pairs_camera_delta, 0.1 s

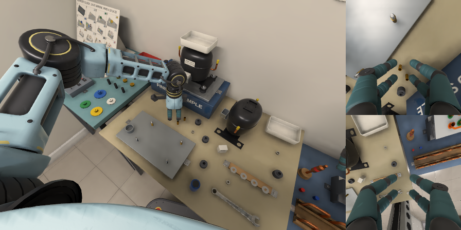R 437 128 332, 0 59 81, 63 63 -46, 24, tips 19 -20 131, 19 20 131, -19 20 131, -19 -20 131. L 4 -2 639, -1 60 80, -3 -80 60, 24, tips 19 20 131, 19 -20 131, -19 -20 132, -19 20 132. Base. Camera 1379, 0 -59 -80

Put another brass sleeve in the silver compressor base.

R: position x=+0 y=+0 z=+0 rotation rx=+0.0 ry=+0.0 rz=+0.0 grip=-1 thumb thumb_x=+0 thumb_y=+0 thumb_z=+0 index index_x=+0 index_y=+1 index_z=+0 middle middle_x=+0 middle_y=+0 middle_z=+0 ring ring_x=+0 ring_y=+0 ring_z=+0 | L: position x=+37 y=-14 z=+10 rotation rx=+0.4 ry=-18.7 rz=-26.0 grip=+1 index index_x=+0 index_y=+0 index_z=+0 middle middle_x=+0 middle_y=+0 middle_z=+0 ring ring_x=+0 ring_y=+0 ring_z=+0 | base forward=+0 left=+0 turn_left=+0.0
